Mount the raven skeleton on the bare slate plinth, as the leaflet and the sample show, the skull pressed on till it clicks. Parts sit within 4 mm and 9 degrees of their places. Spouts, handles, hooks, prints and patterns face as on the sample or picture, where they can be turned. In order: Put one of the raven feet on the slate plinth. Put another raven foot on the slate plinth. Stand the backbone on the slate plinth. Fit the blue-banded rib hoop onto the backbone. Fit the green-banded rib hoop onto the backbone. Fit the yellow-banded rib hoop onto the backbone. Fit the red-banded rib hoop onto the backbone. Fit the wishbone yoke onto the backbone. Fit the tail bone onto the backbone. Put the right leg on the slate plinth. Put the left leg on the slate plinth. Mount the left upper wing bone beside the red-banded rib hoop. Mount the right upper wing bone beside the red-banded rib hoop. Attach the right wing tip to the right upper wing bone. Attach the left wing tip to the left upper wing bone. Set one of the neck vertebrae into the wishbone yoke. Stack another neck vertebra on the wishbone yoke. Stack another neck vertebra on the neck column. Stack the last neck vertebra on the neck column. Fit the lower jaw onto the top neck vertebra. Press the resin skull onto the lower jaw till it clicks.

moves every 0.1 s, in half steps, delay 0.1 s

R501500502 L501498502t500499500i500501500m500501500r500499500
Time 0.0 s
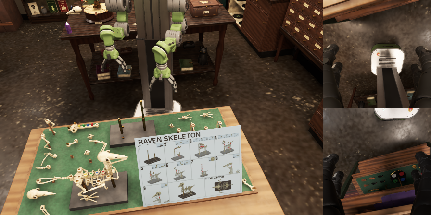C544 R409721575500600500599500487126t518426647i518574647m482574647r482426647e418686646 L489721520500600500401500513126t518574647i518426647m482426647r482574647e507679592

L511500503500496500500t500494500i500506500m500506500r500494500
L526502505500492500500t500488500i500512500m500512500r500488500
L554504507500484500500t500489500i500511500m500512500r500488500
L582504508500478500500t500491500i500511500m500511500r500489500
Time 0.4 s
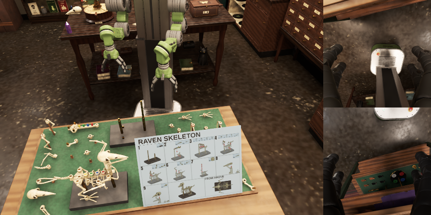C544 R409721575500600500599500487126t518426647i518574647m482574647r482426647e418686646 L492722521500600500400500510113t518565647i518435647m482435647r482565647e508680593

L604506509501472497500t500494500i500511500m500511500r500489500e530514510
L611510509501468497500t500495500i500511500m500511500r500489500e530518507
L614510509501466497500t500495500i500511500m500511500r500489500
L616508508501466497500t500493500i500511500m500511500r500489500
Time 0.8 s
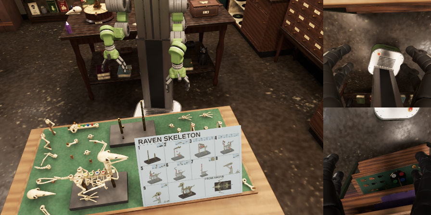C544 R409721575500600500599500487126t518426647i518574647m482574647r482426647e418686646 L513723522500600500401500489092t518556647i518448647m482449647r482551647e513682595

L617508510502466496500t500492500i500511500m500511500r500489500
L617508510502466496500t500491500i500511500m500511500r500488500
R499498503 L615508511500466496500t500491500i500512500m500512500r500488500
L615508511500466496500t500491500i500512500m500512500r500488500
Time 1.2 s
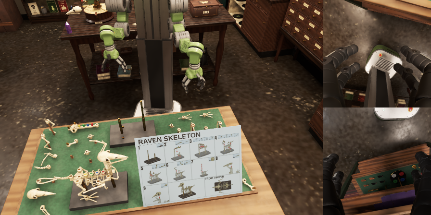C544 R409721575500600500599500487126t518426647i518574647m482574647r482426647e418686646 L537725524501600502406502466069t518546647i518461647m482462647r482538647e520683596

L614508509500466496500t500492500i500512500m500512500r500488500
L616508508500466496500t500489500i500513500m500513500r500487500
L612508510500466496500t500488500i500506500m500506500r500494500
L605508510501468497500t500488500i500506500m500506500r500495500
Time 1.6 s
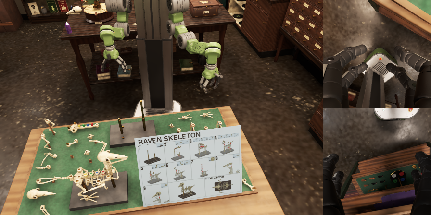C544 R409721575500600500599500487126t518426647i518574647m482574647r482426647e418686646 L561727526503600502417504444042t518534647i518476647m482476647r482524647e528684593

L587506507501474497500t500491500i500502500m500502500
L563504506498482497500t500495498i500511497m500511497r500489497
L535500504498490497500t500497500i500502500m500501500r500499500
Lt500496499i500505499m500505499r500495499
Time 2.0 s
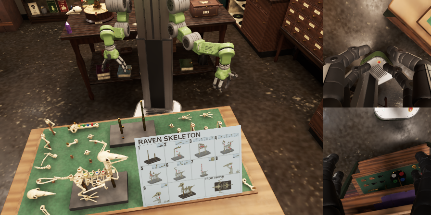C544 R409721575500600500599500487126t518426647i518574647m482574647r482426647e418686646 L577729527503600503428504431024t518523646i518483646m482483646r482517646e536684590

Lt500489497i500511496m500511496r500489496
Lt500500501i500498500m500498500r500502500
Lt500501501i500494501m500494501r500506501
hold
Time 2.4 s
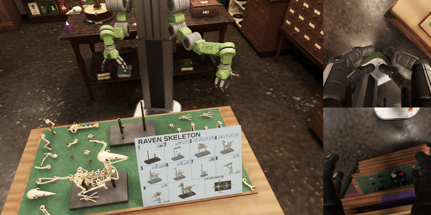C544 R409721575500600500599500487126t518426647i518574647m482574647r482426647e418686646 L578729527504600503428505430015t518518646i518487645m482487645r482513645e536684589

hold
L498498504r500502501
hold
hold
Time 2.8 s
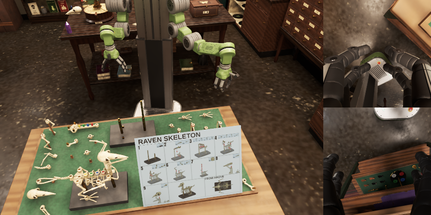C544 R409721575500600500599500487126t518426647i518574647m482574647r482426647e418686646 L578729527504600503428505430023t518520646i518480646m482480646r482520646e536684590

hold
R498498501e500498500 L499496503e500494500
R498490501e500488500 L499488503e500486500
R499474503e500474500 L499474503e500474500
R499458503e500462500 L498456501e501462497
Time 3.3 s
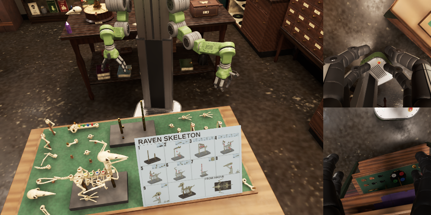C544 R409720574500600500599500487126t518426647i518574647m482574647r482426647e418685646 L578727527504600503428505430023t518520646i518480646m482480646r482520647e536683590

R499450503e500456500 L499446503e501452497
R498448504e500454500 L499444503e501450497
R499450503e500454500 L499450503e500450500
R498450501e500454500 L498450501e499450498
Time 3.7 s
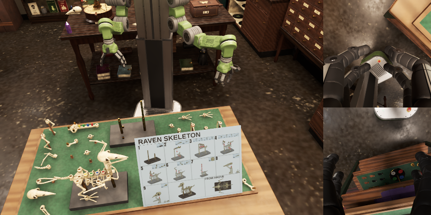C544 R409710575500600500599500487126t518426647i518574647m482574647r482426647e418676646 L578717528504600503428505430023t518520646i518480646m482480646r482520647e536674590

R498450501e500454500 L498450501e499452498
R498450501e500454500 L498450501e500452500
R499456503e499454498 L498456504e500456500
R499470503e500464500 L498468504e498464501
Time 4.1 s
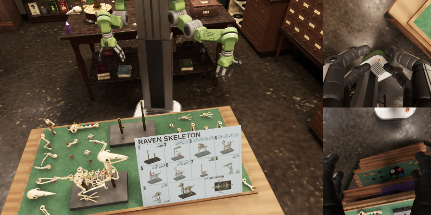C544 R409700574500600500599500487126t518426647i518574647m482574647r482426647e418667646 L578707527504600503428505430023t518520646i518480646m482480646r482520647e536664590

hold
hold
R498498501
hold
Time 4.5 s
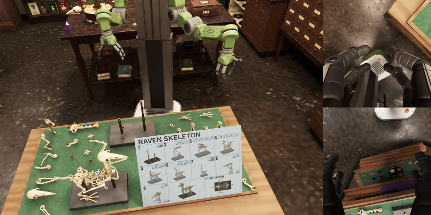C544 R409697575500600500599500487126t518426647i518574647m482574647r482426647e418662646 L578705528504600503428505430023t518520646i518480646m482480646r482520647e536659590

hold
hold
B504496502
B511490506
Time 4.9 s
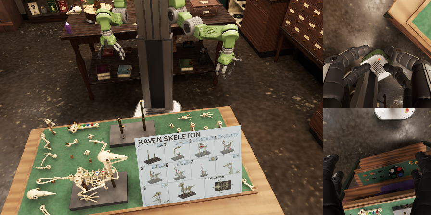C544 R409697574500600500599500487126t518426647i518574647m482574647r482426647e418662646 L578705527504600503428505430023t518520646i518480646m482480646r482520647e536659590

B520483511
B528476515
B535470518
B541465521
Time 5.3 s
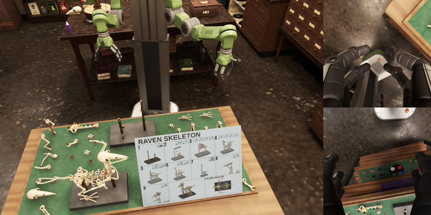C544 R403697566500600500599500490126t518426647i518574647m482574647r482426647e411662638 L574704525503600502431504428023t518520646i518480646m482480646r482520647e531659586

B546461524
B549458527
B552455528
B555453529
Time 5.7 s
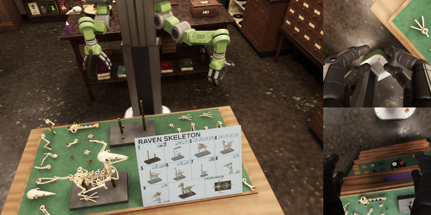C544 R390697544500600500600500497126t518426647i518574647m482574647r482426647e395662619 L563704514504600503436505423023t518520646i518480646m482480646r482520647e517659574

B556453530
B555454530
B553455528
B550457526
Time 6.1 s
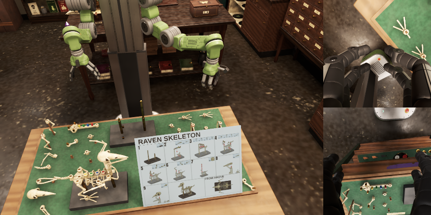C544 R378697517500600500600500505126t518426647i518574647m482574647r482426647e376662592 L553704503503600504443505418023t518520646i518480646m482480646r482520647e502659558

B545461524
B540466522
B534471518
B528476515
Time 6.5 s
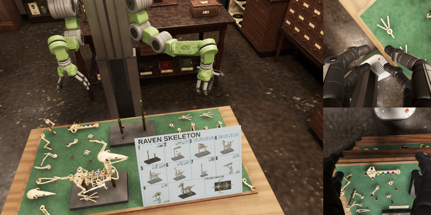C544 R369697495500600500599500512126t518426647i518574647m482574647r482426647e362662569 L544704492503600504448505415023t518520646i518480646m482480646r482520647e490659544

B520482511
B512489507
hold
hold
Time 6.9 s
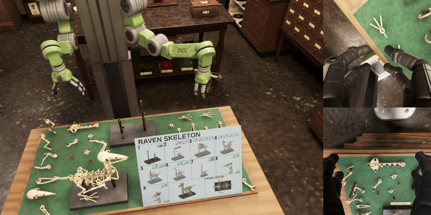C544 R366697486500600501599500515126t518426647i518574647m482574647r482426647e356662558 L541704488503600504451505413023t518520646i518480646m482480646r482520647e485659537

hold
hold
hold
hold
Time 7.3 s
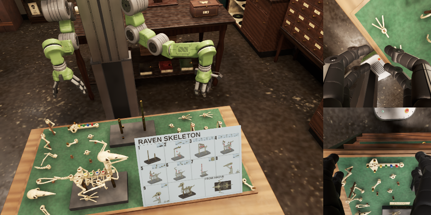C544 R367697488500600500599500515126t518426647i518574647m482574647r482426647e356662558 L543704489503600504451504413023t518520646i518480646m482480646r482520647e485659537

hold
hold
hold
hold
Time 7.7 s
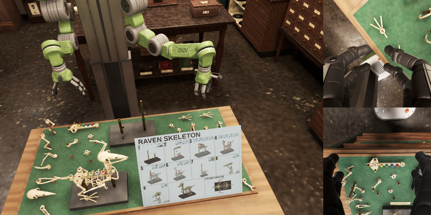C544 R367697486500600500599500515126t518426647i518574647m482574647r482426647e356662558 L542704488503600504450505413023t518520646i518480646m482480646r482520647e485659537

L499512503
L500528500
L501554497
L502572496
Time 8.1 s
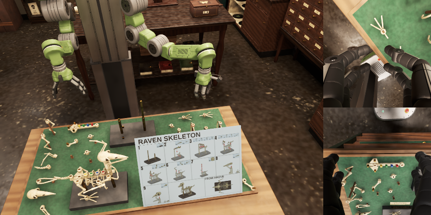C544 R367697487500600500599500515126t518426647i518574647m482574647r482426647e356662558 L542708488503600504451505413023t518520646i518480646m482480646r482520647e485661537

L502584496
L502580499
L500562500
L501542502
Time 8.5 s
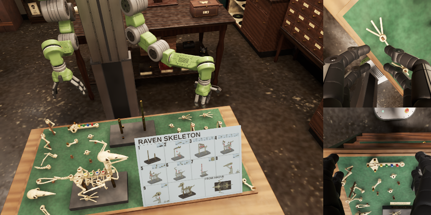C544 R367697486500600500599500515126t518426647i518574647m482574647r482426647e356662558 L543725487502600504451505413023t518520646i518480646m482480646r482520647e485668537

L500520500
L498506501499502498500
hold
hold
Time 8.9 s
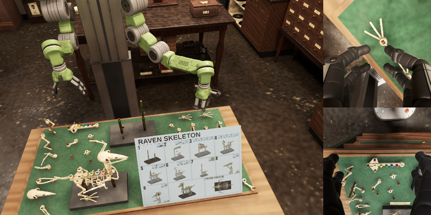C544 R367697487500600500599500515126t518426647i518574647m482574647r482426647e356662558 L543729487503600504450505414023t518520646i518480646m482480646r482520647e485670537

hold
hold
R500504500500494500500t500505500i500495500m500495500r500505500 L496508498
R502510496500488500500t500511500i500489500m500489500r500511500 L495518491
R504518491500480500500t500511500i500489500m500489500r500511500 L494526487
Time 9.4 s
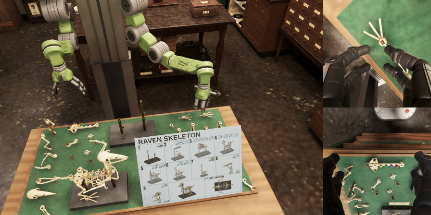C544 R367698486500600500598500517125t518429647i518570647m482570647r482430647e356662558 L543730487503600504450505414023t518520646i518480646m482480646r482520647e484671537

R506524487500472500500t500509499i500489499m500489499r500511499 L495528489499502498500
R509528485499466498500t500507500i500489500m500489500r500511500 L494528494
R509530485499462498500t500505500i500489500m500489500r500511500 L496522498
R509530485499462498500t500506500i500488500m500488500r500512500e503526482 L498518501500500500500e500502500
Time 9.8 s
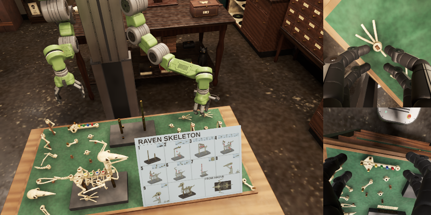C544 R369703483500600500593500537098t518442647i518556647m482556647r482444647e356665555 L543736484504600504449505414023t518520646i518480646m482480646r482520647e484673536

R509532485498462501500t500507500i500489500m500489500r500511500e502516487 L498516501t500498501i500502501m500502501r500497500e501504497
R510532482498462501500t500508500i500489500m500489500r500511500 L498510504t500495501i500504501m500504501r500495500
R510530482499462498500t500508500i500488500m500488500r500512500 Lt500495500r500495500
R510530482499462498500t500509500i500488500m500488500r500512500 Lt500494500i500506500m500506500r500494500
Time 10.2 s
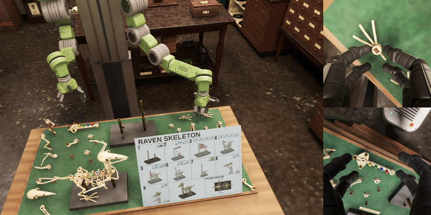C544 R371709479500600500579500561076t518450647i518542647m482542647r482458647e356668552 L542739484503600504449505414018t518516647i518482647m482482647r482517647e485673535

R509532485499462498500t500509500i500488500m500488500r500512500 Lt500494500i500506500m500506500r500494500
R509532485500462500500t500509500i500488500m500488500r500512500 Lt500499500i500507500m500506500r500494500
R509532485500462500500t500511500i500488500m500488500r500512500 Lt500500499i500503499m500506500r500494500
R510530482497462499500t500512500i500488500m500488500r500512500 Lm500506500r500494500
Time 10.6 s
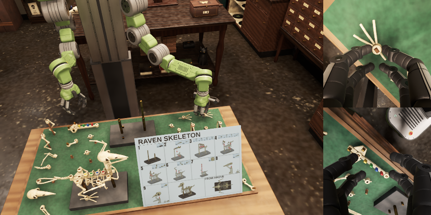C544 R374716476500600501560499580050t518462647i518528647m482528647r482472647e357671549 L542739484504600504449505414014t518514648i518485648m482489647r482511647e484673536

R510532482497462499500t500512500i500494500m500494500r500506500 Lm500506500r500494500
R510532482499462498500t500512500i500495500m500495500r500505500 Lt500490496i500514495m500510495r500490495
R510530482499462498500t500503499i500497499m500497499r500503499 Lt500483493i500525489m500519489r500481489
R511530484499462498500t500505498i500489496m500489496r500511496 Lt500477489i500533483m500527482r500474482
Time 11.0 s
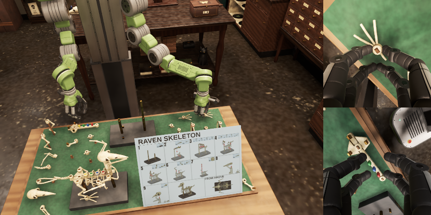C544 R376723472501600501537499593026t518477647i518519647m482519647r482481647e358673546 L542739485504600504449505414012t518514647i518486647m482494647r482506646e485674536

R509532485498462501500t500503500i500499500m500499500r500501500 Lt500481491i500528486m500522487r500478487
R508532483498462501500 Lt500487495i500520492m500514493r500487493
R508530483499462498500t500503501 Lt500490496i500516494m500510495r500490495
R509528485499464498500t500503499i500496499m500496499r500504499 L498492501r500490495
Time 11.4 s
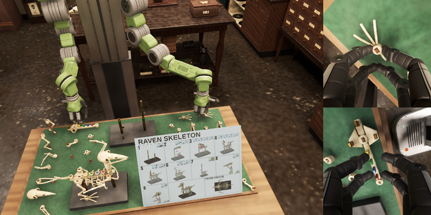C544 R379729468500600501510499599020t518480646i518516646m482516646r482484646e359675542 L542739484504600504449505414011t518513647i518486647m482495646r482505645e485674536

R509528488499468498500t500502500i500501500m500501500r500499500 L498484501
R507520489497476499500 L498474501i500517493
R503512493498484501500 L498468501t500488495i500518492m500512494r500488494
R501506497500490500500 L498466501t500486494i500521490m500515492r500485492
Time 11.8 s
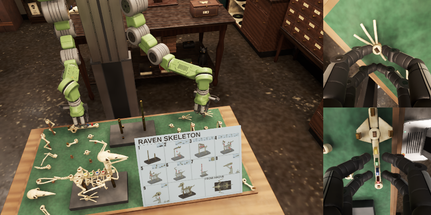C544 R381735465500600500489500599018t518482646i518516646m482516646r482483646e360676539 L543736484504600504449505414011t518513647i518486647m482494646r482505646e484673536

L494468501t500488495i500519492m500513494r500488494
L478476499t500489496i500516494m500511495r500490495
L456482497
L430480494
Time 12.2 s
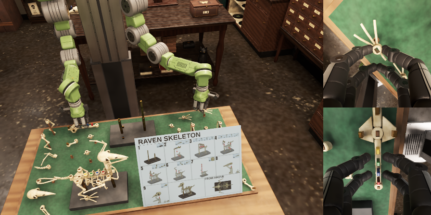C544 R381735465500600501486499599019t518482646i518517646m482517646r482483646e360676539 L540730484504600504449505414011t518513647i518486647m482494646r482505645e484671536

L407474490i500517493
L392470489t500487494i500520491m500513493r500487493
L387470488t500485493i500523489m500516491r500484491
L385472489t500483492i500525488m500519489r500481490
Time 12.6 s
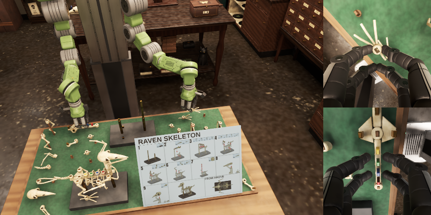C544 R381735465500600501486499599019t518482646i518517646m482517646r482483646e360676539 L521725482504600503449505414011t518513647i518486647m482494646r482505645e474672540

L387472488t500482491i500528486m500521488r500479488
L388472487t500480490i500531484m500524486r500477486
L388472487t500479489i500532483m500525485r500475485
L387472488
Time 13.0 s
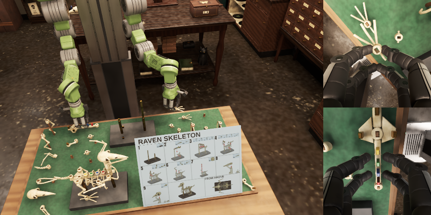C544 R381735465500600501486500599019t518482646i518517646m482517646r482483646e360676539 L499720479504600503449505414010t518513647i518487647m482495645r482505645e465672544

L387472488
L387472488500500500500
L387472488
L387472488e480480494
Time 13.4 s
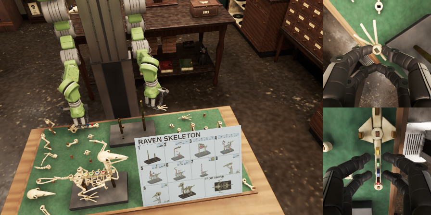C544 R381735465500600501486500599019t518482646i518517646m482517646r482483646e360676539 L476714476505600503449506414010t518512647i518487647m482495645r482505645e459671547

Re500508500 L389472488e479476489
L391474487
R499500503 L396484487
L404506477e478496471
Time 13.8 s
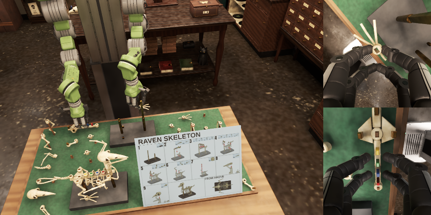C544 R381735465500600501486499599019t518482646i518517646m482517646r482483646e360677539 L454709473505600504449506414010t518512647i518487647m482495645r482505645e454667545

L412536472500498500500
L422552468502498499500
L430556470
L451554478
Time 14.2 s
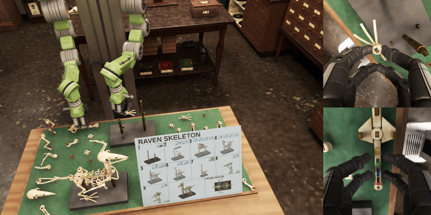C544 R381735465500600500486500599019t518482646i518517646m482517646r482483646e360677539 L436716467506600505450508414010t518512647i518487647m482495645r482505645e449668538

L472552489497500499500
L491546496
L498540501
L502524503t500485493i500524489m500517491r500483491
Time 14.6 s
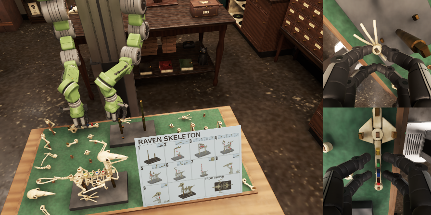C544 R380735465500600501486500599019t518482646i518517646m482517646r482483646e360677539 L431726464507600505450508414010t518512647i518487647m482495645r482505645e446673535

Lt500490496i500516493m500510495r500490495
L503500501
hold
Lr500490495
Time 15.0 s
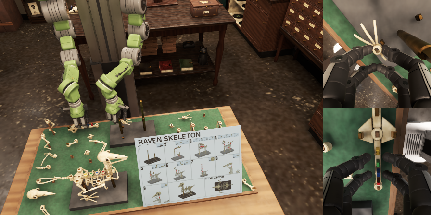C544 R381735465500600501486500599019t518482646i518517646m482517646r482483646e360677539 L431728464507600504450507414011t518513647i518486647m482494645r482505645e447675535

hold
R500498504
L502498503
hold
hold
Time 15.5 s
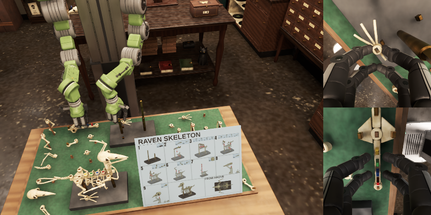C544 R381735465501600500486500599019t518482646i518517646m482517646r482483646e360677539 L431728464507600504450507414011t518513647i518486647m482494645r482506645e447675535

hold
L500500500
L500504496501498502500
L500506493503496501500
L499506491502494499500
L499504491502494499500
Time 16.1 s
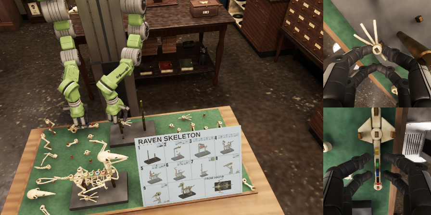C544 R381735465500600501486500599019t518482646i518517646m482517646r482483646e360677539 L431729463506600505451508413011t518513647i518486647m482494645r482506645e447675534

L499506494500494500500
L500506496
L500510500
L499510503
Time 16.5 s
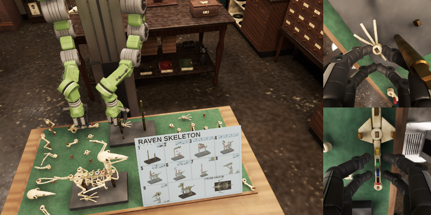C544 R381735465501600501486500599019t518482646i518517646m482517646r482483646e360677539 L431731461507600506455508411011t518513647i518486647m482494645r482506645e446675532

L499510503
L501510502
L501512502
L501512502
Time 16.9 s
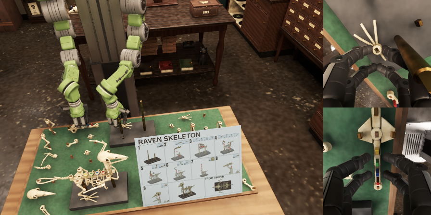C544 R381735465500600501486500599019t518482646i518517646m482517646r482483646e360677539 L431733461507600506455508411011t518513647i518486647m482494645r482506645e446676532

hold
hold
Lt500488495i500519492m500513494r500487494
R501498502 Lt500494498i500509497m500506497r500494497
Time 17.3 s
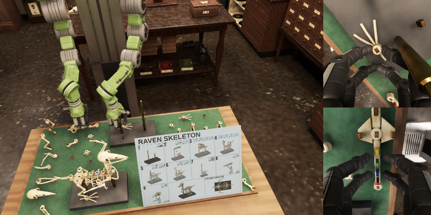C544 R380735465501600501486500599019t518482646i518517646m482517646r482483646e360677539 L431735461506600506455508411011t518513647i518486647m482494645r482506645e446677532

Lt500501500i500500501m500499500r500501500
Li500499500
Lt500502500i500499500m500499500r500502500
Lt500503500i500498499m500498500r500502500
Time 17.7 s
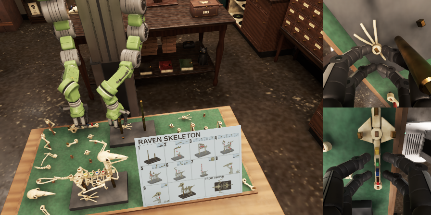C544 R381735465501600501486500599019t518482646i518517646m482517646r482483646e360677539 L431735461507600506455508411014t518514647i518484648m482493646r482507646e446677532

Lt500504500i500497499m500497500r500503500
Lt500509500i500493499m500489500r500510500
L499500503t500509501i500495500r500510501
Lt500509501i500498500m500492501r500509501
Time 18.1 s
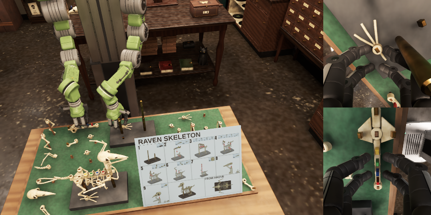C544 R381735465500600501486500599019t518482646i518517646m482517646r482483646e360677539 L431735461507600506455508411022t518518646i518480647m482487646r482513645e446677532

Lt500507501m500496501r500506501
L501492502r500506502
L500478500t500500501r500504501
L495462508500498500500t500496499i500506498m500504499r500496499
